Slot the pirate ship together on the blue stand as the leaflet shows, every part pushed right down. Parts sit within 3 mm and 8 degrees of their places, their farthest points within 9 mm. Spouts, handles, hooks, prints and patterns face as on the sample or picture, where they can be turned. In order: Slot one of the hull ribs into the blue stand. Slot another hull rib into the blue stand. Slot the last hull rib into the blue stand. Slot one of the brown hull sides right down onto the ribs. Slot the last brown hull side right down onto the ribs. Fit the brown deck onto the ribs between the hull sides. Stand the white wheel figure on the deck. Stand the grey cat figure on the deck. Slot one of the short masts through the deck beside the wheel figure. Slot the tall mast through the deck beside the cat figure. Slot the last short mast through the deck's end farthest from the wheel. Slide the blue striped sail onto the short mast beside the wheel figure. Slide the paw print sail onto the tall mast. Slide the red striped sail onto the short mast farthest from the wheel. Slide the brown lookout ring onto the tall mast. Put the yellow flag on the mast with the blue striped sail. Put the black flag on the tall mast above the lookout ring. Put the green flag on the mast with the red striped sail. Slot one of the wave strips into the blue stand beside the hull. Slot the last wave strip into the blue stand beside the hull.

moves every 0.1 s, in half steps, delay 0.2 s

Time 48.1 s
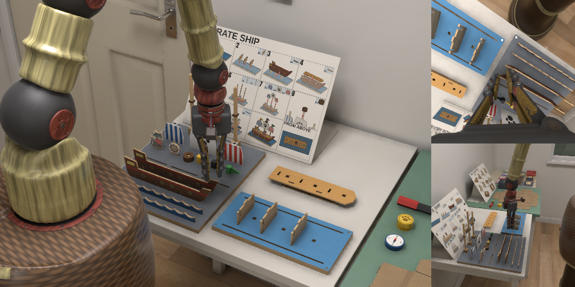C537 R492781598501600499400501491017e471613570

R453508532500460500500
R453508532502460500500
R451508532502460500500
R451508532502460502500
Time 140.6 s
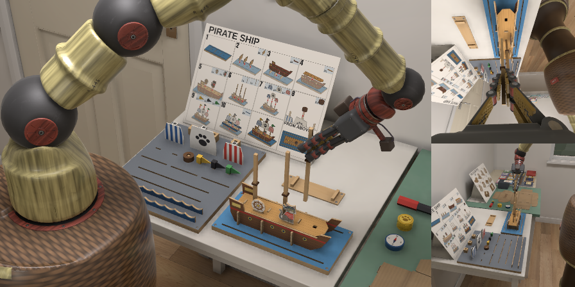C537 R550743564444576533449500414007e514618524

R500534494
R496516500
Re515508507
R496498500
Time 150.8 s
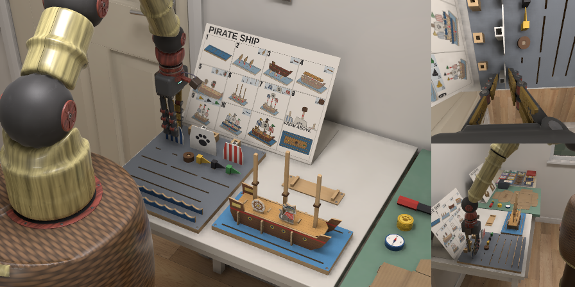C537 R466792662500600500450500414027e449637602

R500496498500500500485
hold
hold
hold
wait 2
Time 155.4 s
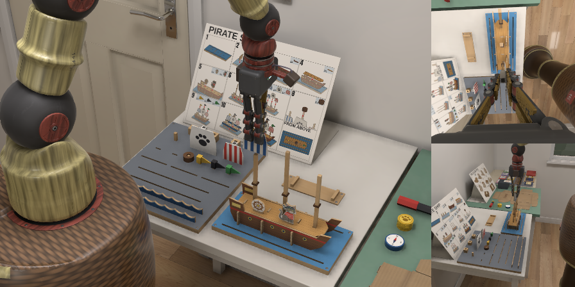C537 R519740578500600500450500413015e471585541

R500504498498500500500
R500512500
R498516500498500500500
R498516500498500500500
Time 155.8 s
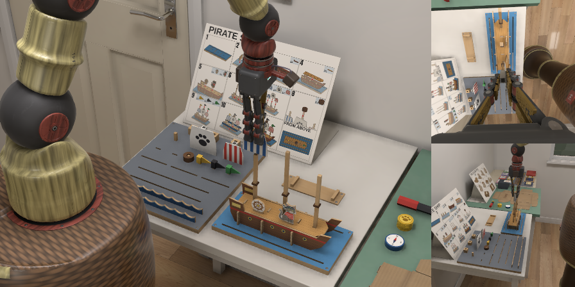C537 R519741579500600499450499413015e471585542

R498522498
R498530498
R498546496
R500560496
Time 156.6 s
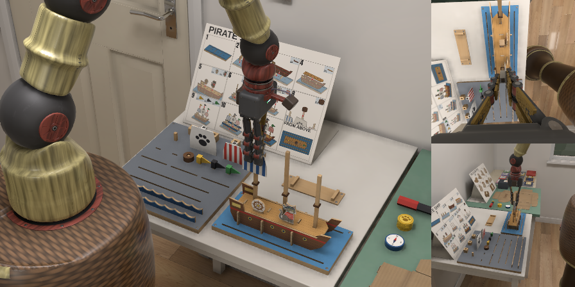C537 R519756579499600498450498413015e479594548

R498526496
R498520496
hold
hold
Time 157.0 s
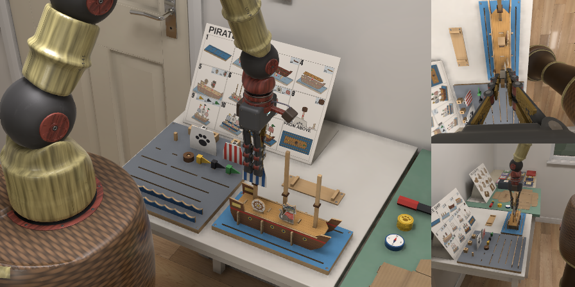C537 R519763579499600499450498413015e483599551

hold
R498500496
hold
hold
R498500498500500500510
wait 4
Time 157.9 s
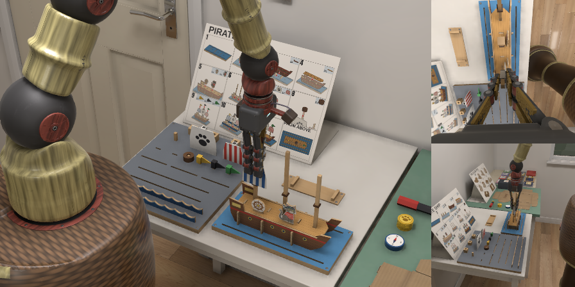C537 R519764579499600499450499413015e483600551

hold
R498488496
R498476498
R500454498
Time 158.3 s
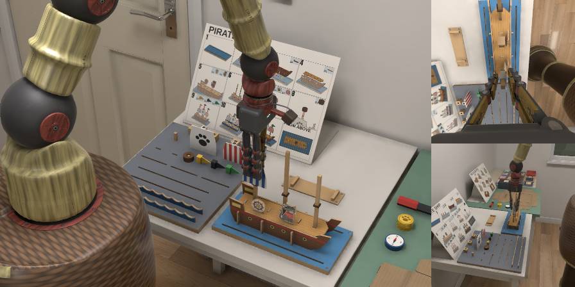C537 R519764579499600499450498413025e483600551

R500426500
R495406508500500500503
R488398521
R478426546
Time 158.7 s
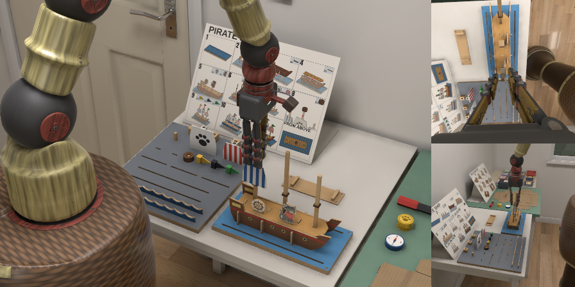C537 R519753579500600499450499413025e479594548

R466474575
R456518593
R456538599502500500500
R454544597
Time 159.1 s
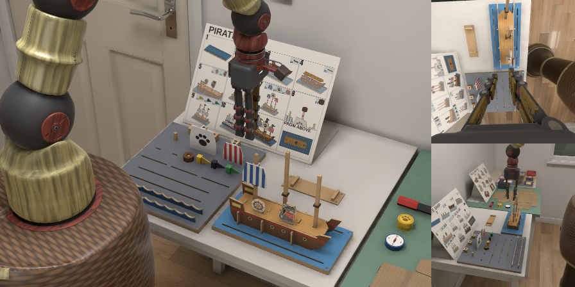C537 R514742590500600499450499413028e470587547

R452546592
R452544590
R454544591
R456546593
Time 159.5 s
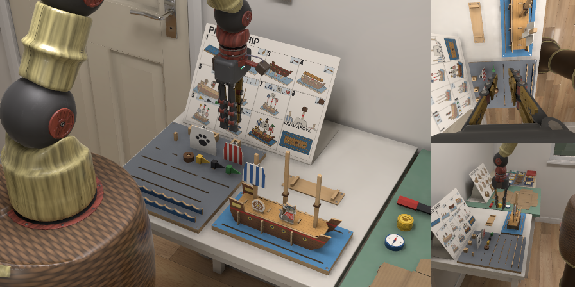C537 R505752610500600499450499413028e468595561

R456546595
R456548593
R456548593
R459556583
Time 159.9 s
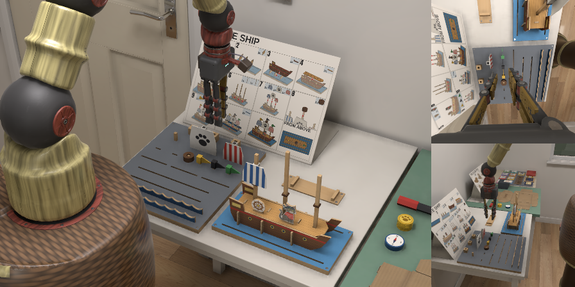C537 R496761630500600499450499413028e465606575

R464570571
R474584550
R486586527
R495572508
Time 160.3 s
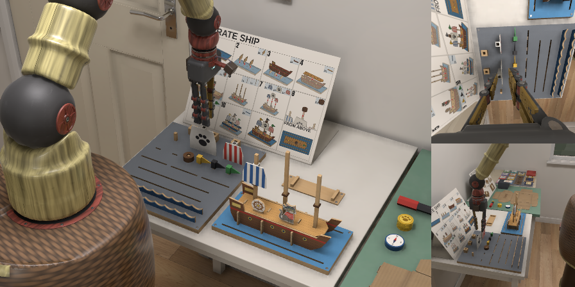C537 R488775647500600499450499413028e461619588

R500550500
R500526498
hold
hold
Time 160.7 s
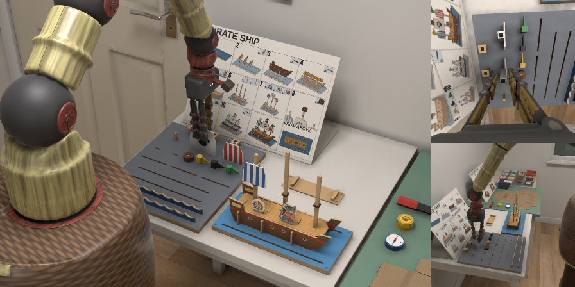C537 R487788650500600499450499413028e462632594

R500496498
hold
hold
hold
R500496496
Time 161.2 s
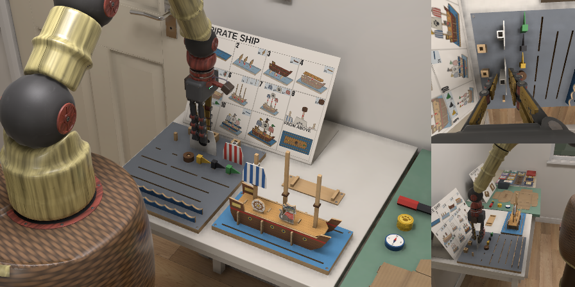C537 R487789650500600500450500413028e462633595

hold
hold
R500496496
hold
R500496496500500500484
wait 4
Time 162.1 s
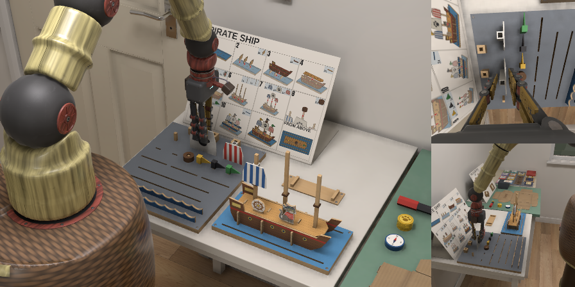C537 R487789649500600499450499413028e462633595

hold
R500494498
R500484498502500500495
R500470498
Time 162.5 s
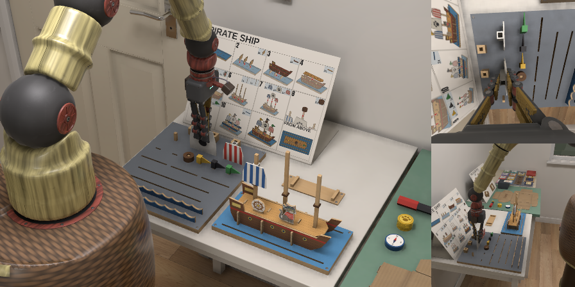C537 R487789649500600499450499413015e462633595

R500454496
R503442490
R514432475
R528430450
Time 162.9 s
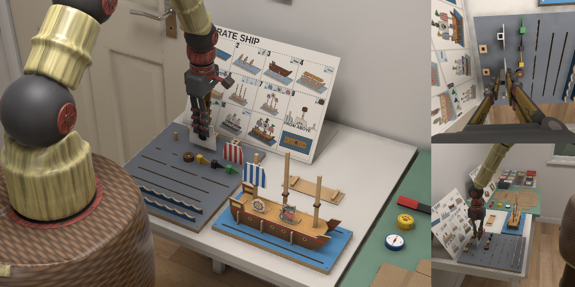C537 R487783649500600501450500413015e462629593

R542432429
R549434418
R551438414
R551438414
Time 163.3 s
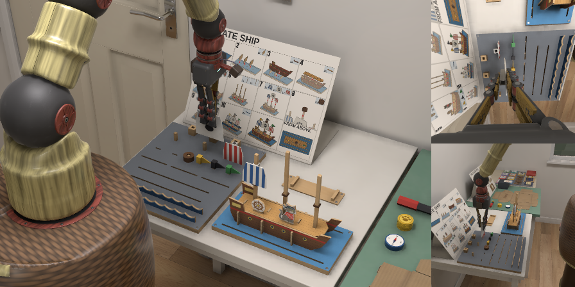C537 R493769639500600501450501413015e463616585

R551438414
R551438414
R551438412
R551438412
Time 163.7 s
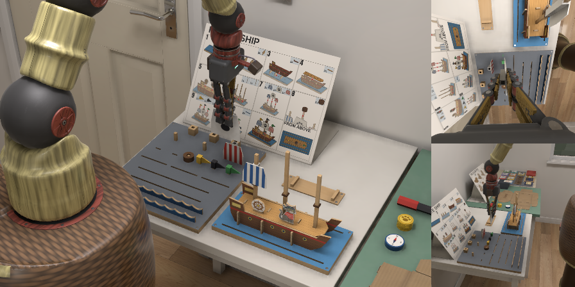C537 R504757622500600501450501413015e468604571

R551438412
R551440412
R551440412
R551438412
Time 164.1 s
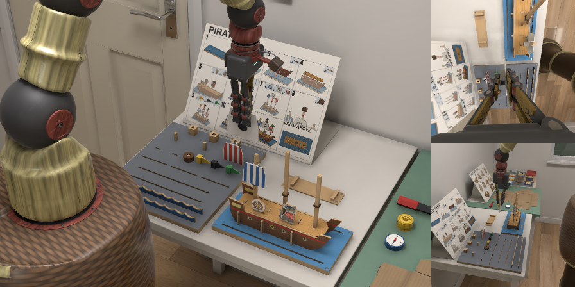C537 R514745604500600501450501413015e470594557

R553438414
R553438414
R553440414
R551444416
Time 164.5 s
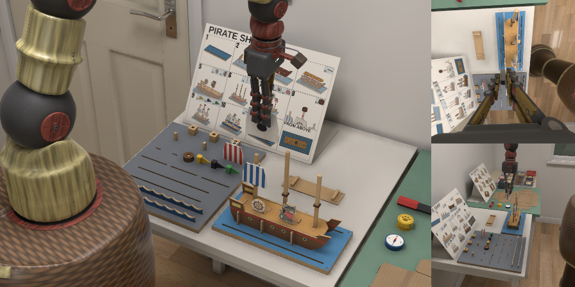C537 R525733586500600501450501413015e470586543

R542466425
R533490442
R519512469
R507520491
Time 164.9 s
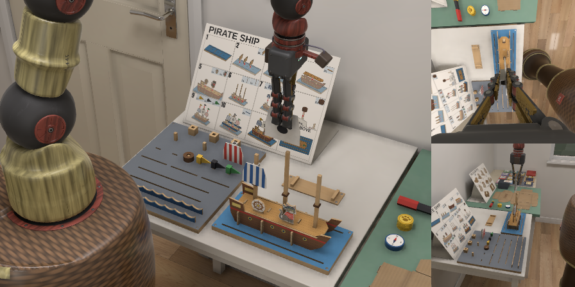C537 R535724570499600501450501413015e470581532

R498514500
hold
hold
hold
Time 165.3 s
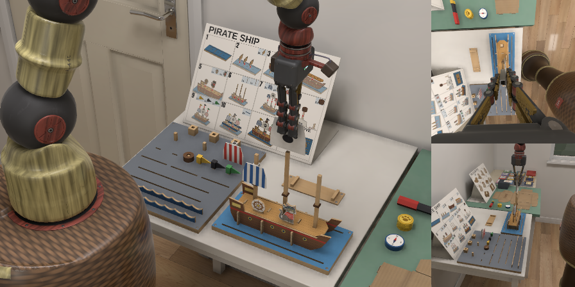C537 R537728568500600500450500413015e473583532

R498498498
hold
R498500500
R496498502
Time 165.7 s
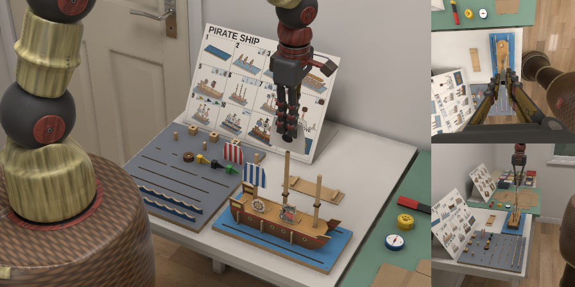C537 R536727568500600500450500413015e473582532

hold
hold
hold
R498498498
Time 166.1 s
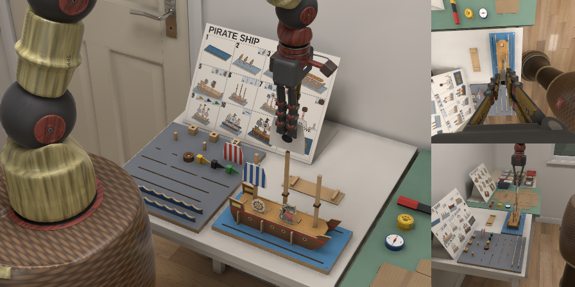C537 R536728568500600500450500413015e473583532

R498502498
R500510498500502500500
R500516500
R498518500
R498520500
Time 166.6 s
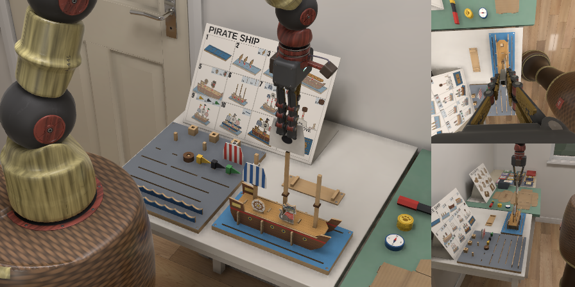C537 R536729568500600500450500414015e474583532

R496528498
R496542498
R496558498
R498568498
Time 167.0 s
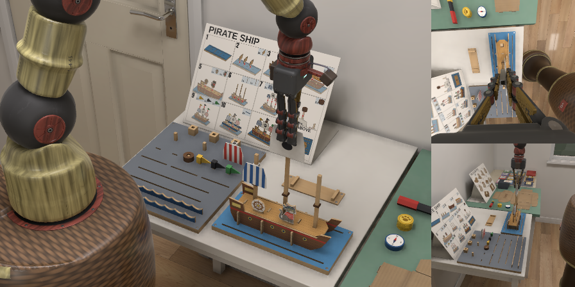C537 R536734568500600500449500414015e476586534

R498572498
R496570498
R496568498
R496558498
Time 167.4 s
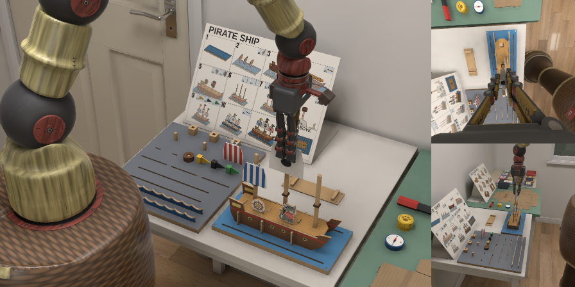C537 R536746568499600500449500414015e483592538

R496544498
R496532498
R496524498
R496516498
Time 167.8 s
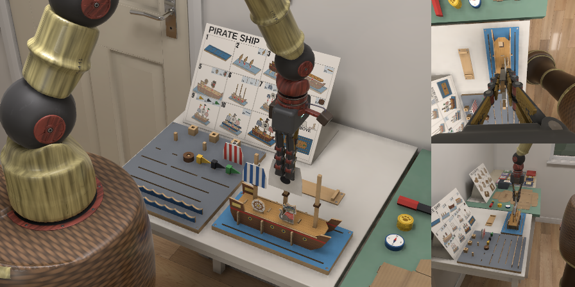C537 R536758568499600500449500414015e488600541

Re517508515
hold
R498502500
hold
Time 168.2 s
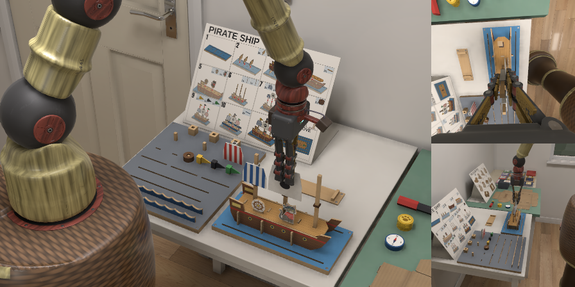C537 R536761568500600500449500414015e490601542

R496500498
hold
hold
hold
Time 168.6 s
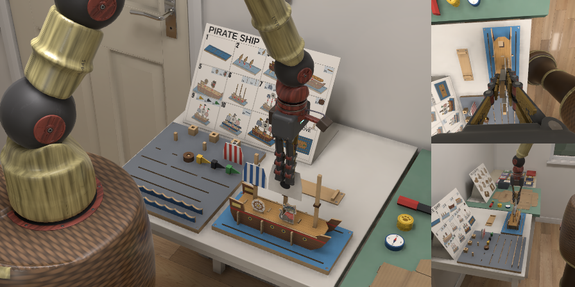C537 R536761569500600500449500414015e490601542

R496500498498500500510
hold
hold
hold
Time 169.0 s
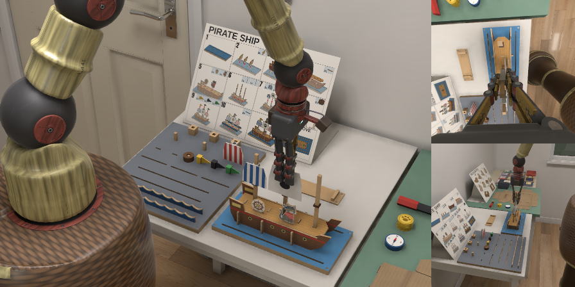C537 R536761568500600500449500414015e490601542

hold
hold
hold
hold
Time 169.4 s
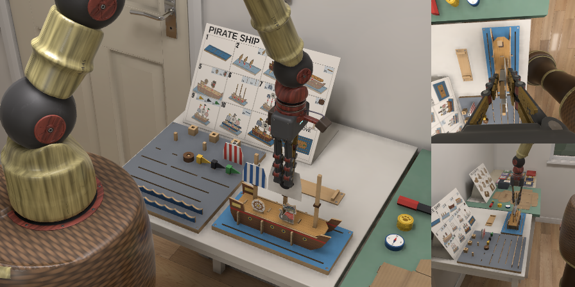C537 R536762568500600500449500414025e490601542

R498490500
R498480500
R498458500
R498432498502500500500
R500408500
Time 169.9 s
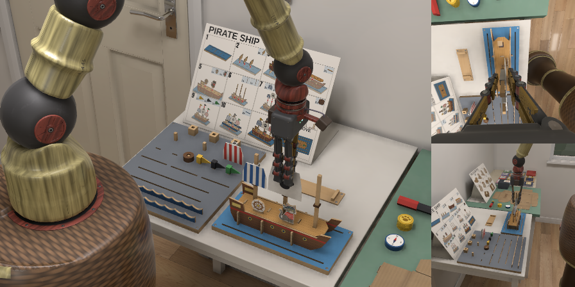C537 R536760568500600500449500414025e489600542

R498394500
R490406519500500500503
R478436548
R468480574
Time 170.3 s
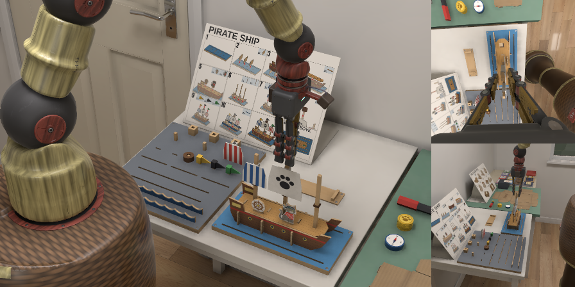C537 R536743568500600501449501414025e481590537

R465522585
R463552587
R461560585
R461558581
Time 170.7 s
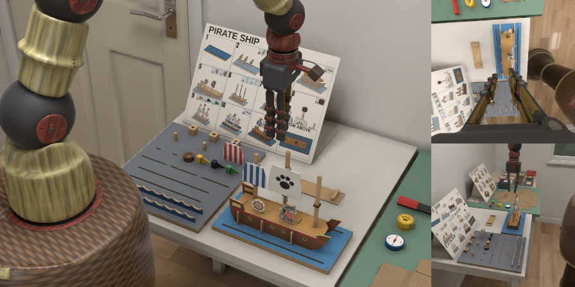C537 R531738581500600500449500414028e476588542

R461556581
R461556581
R463558583
R465560583
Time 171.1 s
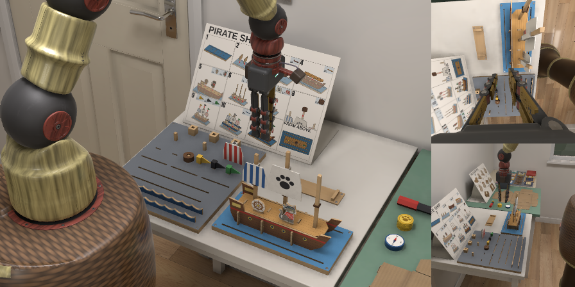C537 R524750599500600500449500414028e477597555

R465560583
R463558581
R463558579502498500500
R466564575
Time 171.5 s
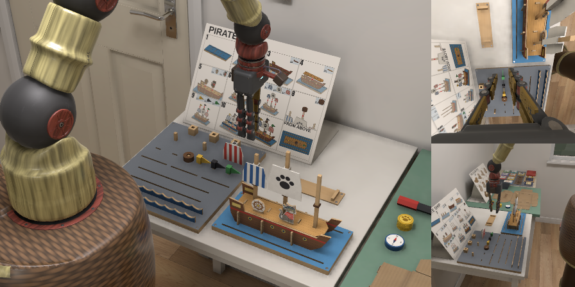C537 R516763617500600499449500414028e476609569

R470574568
R478578550
R488576529
R495562512
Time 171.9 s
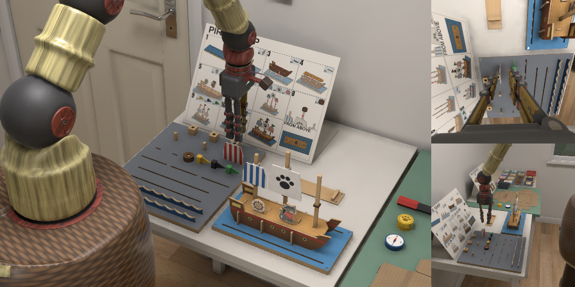C537 R509777633500600499450499414028e474623582

R498544500
R500524498
hold
hold
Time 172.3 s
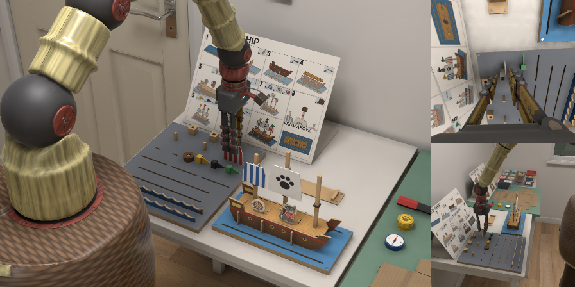C537 R507791638500600500450500413028e475634588

hold
hold
R502496496
R502494494
hold
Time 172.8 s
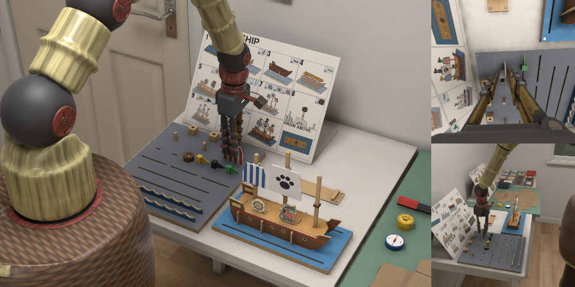C537 R507792638500600500450500414028e475635588

Re505508512
hold
hold
R500496498500500500484
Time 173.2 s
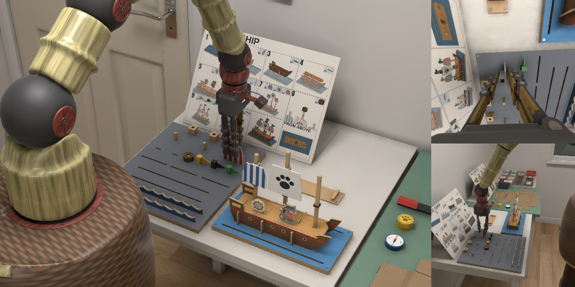C537 R508792637500600500450500414028e476635588

hold
hold
hold
hold
hold
